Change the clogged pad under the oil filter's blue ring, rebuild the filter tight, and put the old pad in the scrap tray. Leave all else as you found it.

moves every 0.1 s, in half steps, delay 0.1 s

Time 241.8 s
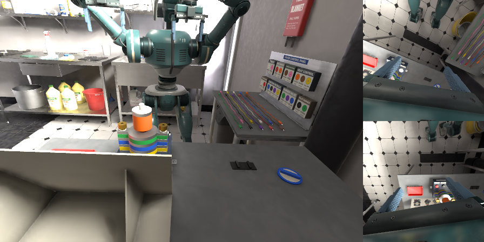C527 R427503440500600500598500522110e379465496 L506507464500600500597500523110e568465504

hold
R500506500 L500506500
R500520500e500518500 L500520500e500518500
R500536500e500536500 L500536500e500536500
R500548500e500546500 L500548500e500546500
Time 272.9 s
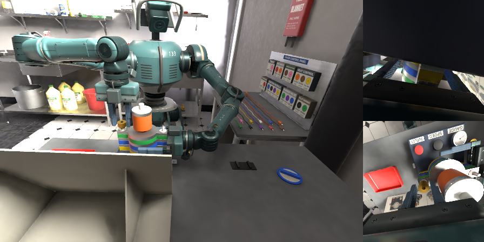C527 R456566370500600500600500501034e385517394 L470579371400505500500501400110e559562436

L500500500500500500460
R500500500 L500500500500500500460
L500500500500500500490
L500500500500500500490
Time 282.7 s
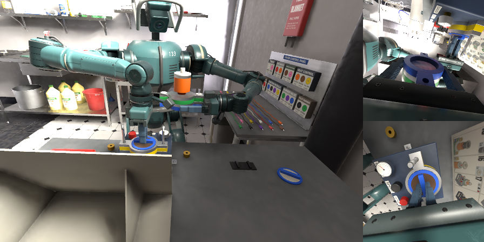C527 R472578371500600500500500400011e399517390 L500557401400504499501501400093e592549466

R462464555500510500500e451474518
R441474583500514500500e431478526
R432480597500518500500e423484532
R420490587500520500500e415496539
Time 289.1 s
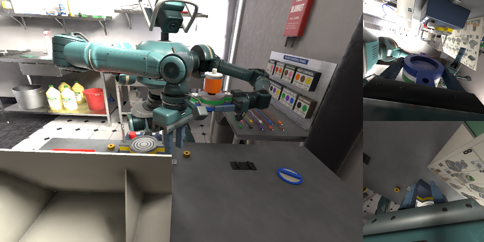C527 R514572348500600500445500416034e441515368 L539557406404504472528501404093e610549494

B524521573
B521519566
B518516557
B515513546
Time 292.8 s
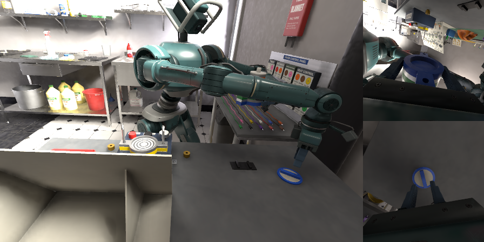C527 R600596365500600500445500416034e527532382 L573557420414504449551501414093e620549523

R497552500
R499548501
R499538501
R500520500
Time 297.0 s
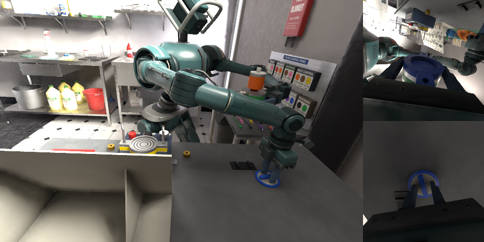C527 R578607361500600500522500402034e505532364 L573557420414504449551501414093e620549523

R500500500500500500466
hold
hold
hold
hold
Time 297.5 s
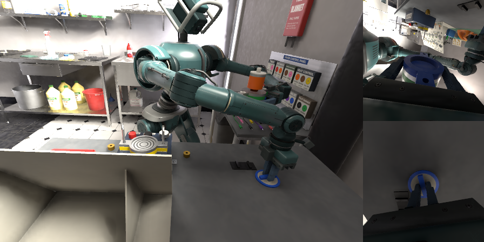C527 R578607361500600500522500402011e505532364 L573557420414504449551501414093e620549523

hold
R500496500
R500480500
R499460501
R497438503
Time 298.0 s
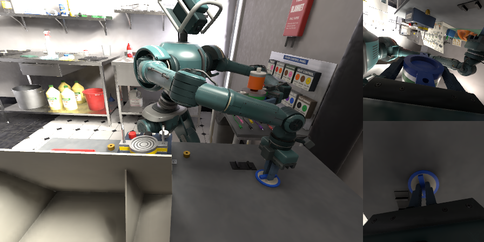C527 R578604361500600500522500402011e504530363 L573557420414504449551501414093e620549523

R497424506500498500500
R493418510500494500500
R488416517500490500500
R482412525500486500500
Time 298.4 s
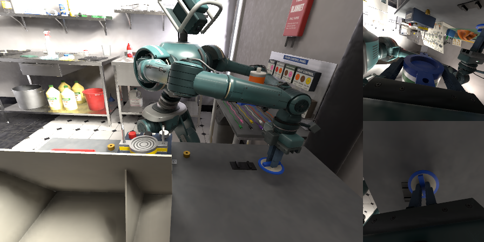C527 R577586363501600500525500403011e501522363 L573557420414504449551501414093e620549523

R478414529501482501500
R481432526501484501500
R485456519500488503500
R491478511
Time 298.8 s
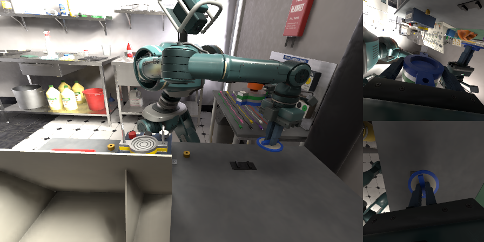C527 R573572368500600500536500407011e498516362 L573557420414504449551501414093e620549523

R497492506500498500500
R499500501
hold
hold
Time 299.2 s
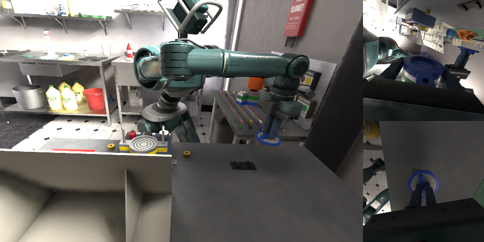C527 R572571369500600500537500407011e497515362 L573557420414504449551501414093e620549523

hold
B499499496
B495496487
B490493472
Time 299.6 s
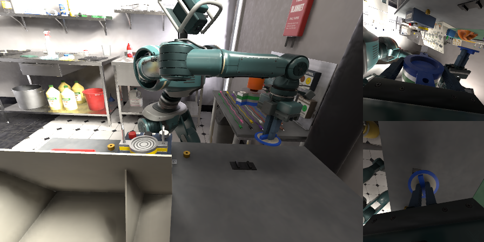C527 R570572368499600500535500406011e495515362 L572557419413504450550501413093e619549522

B485489457
B480486445
B476483435
B474482428
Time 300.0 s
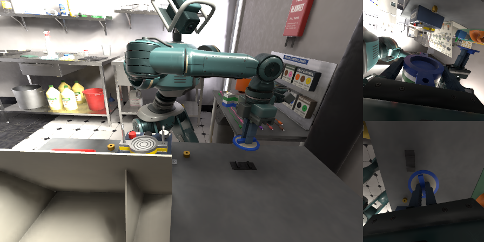C527 R543572359500600500521500402011e468515365 L552557410407504464537501407093e614549504

B473481424
B473482424
B474482427
B476484433
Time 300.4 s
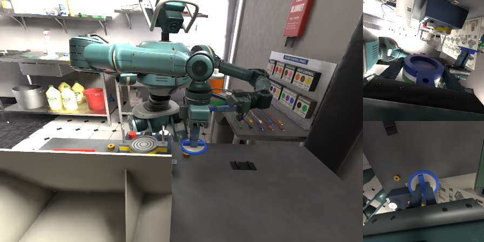C527 R501571354500600500499500400011e429515377 L521557402401504485515501401093e603549480

B479486442
B483488453
B489491467
B494495482
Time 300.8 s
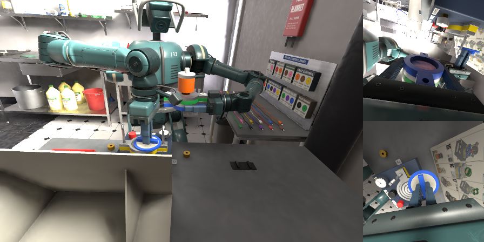C527 R474571356500600500485500401011e406515388 L500557401400504499501501400093e592549466

hold
hold
hold
hold
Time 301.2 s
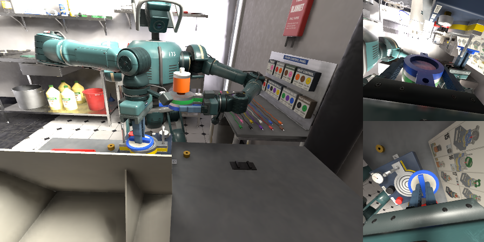C527 R473571357500600500484500401011e405515389 L500557400400504500500501400093e592549466

hold
hold
R499500520500494500500
R499502540500488500500
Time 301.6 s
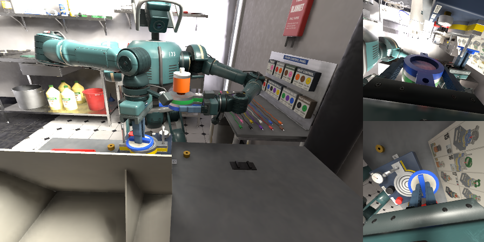C527 R472572358500600500485500401011e404515389 L500557400400504500500501400093e592549466

R498506559500480500500
R499510566500478500500
R499520548500484500500
R499526525500492500500
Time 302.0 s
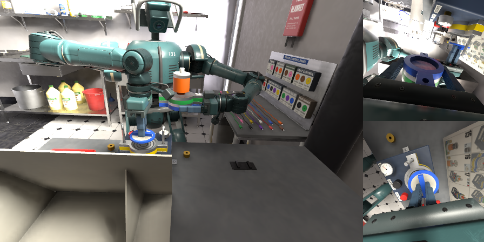C527 R472574370500600499499499400011e399515390 L499557400400504500500501400093e592549466

R498520510 L500498500
R500508503
hold
hold
hold
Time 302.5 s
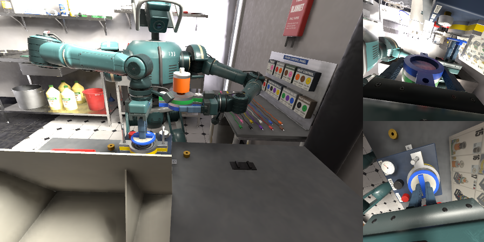C527 R472577371500600500500500400011e399517390 L500557400400504500500501400093e592549466

hold
hold
R501498501
hold
hold
R500500500
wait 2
R500508500
R500518500
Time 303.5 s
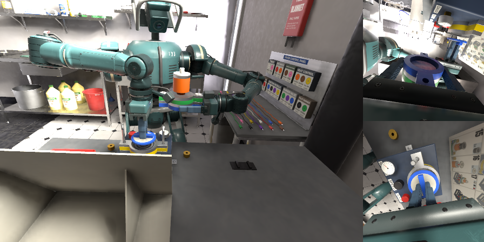C527 R472577371500600500500500400011e399517390 L500557400400504500500501400093e592549466

R500522500
R500518500
R500516500
R500514500
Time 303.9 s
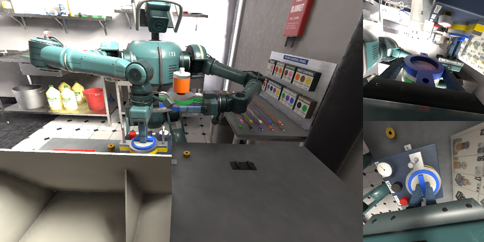C527 R472581371500600500500500400011e400519389 L500557400400504500500501400093e592549466

hold
hold
hold
R499502501500498500519
hold
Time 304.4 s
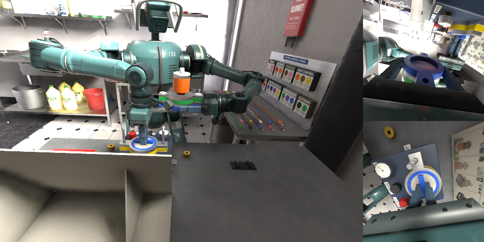C527 R472582371500600500500500400012e399519389 L500557400400504500500501400093e592549466

hold
hold
hold
hold
R501486501
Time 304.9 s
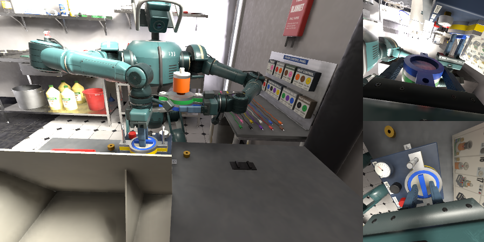C527 R472582371500600500501500400030e399519389 L500557400400504500500501400093e592549466

R500464503
R491450525
R474450563500498500500e466468516
R448470585
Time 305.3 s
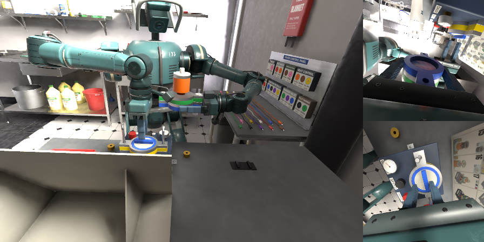C527 R470574376500600500501500400030e396515391 L500557400400504500500501400093e592549466

R420498581500496500500
R396526565501496501500
R385544545501496501500
R386556533503496500500
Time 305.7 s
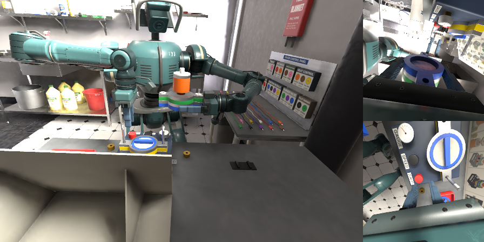C527 R447579391500600500504500400030e376518399 L500557400400504500500501400093e592549466

R397564528
R424562522500498500500
R459556512e470520526
R484540504
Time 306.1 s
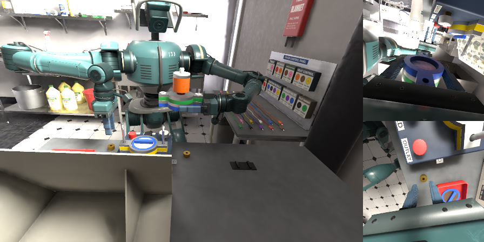C527 R434590394500600500506500400030e361526408 L499557400400504500500501400093e592549466

hold
R500504500 L495498494
L483496485
R500500500 L474496475
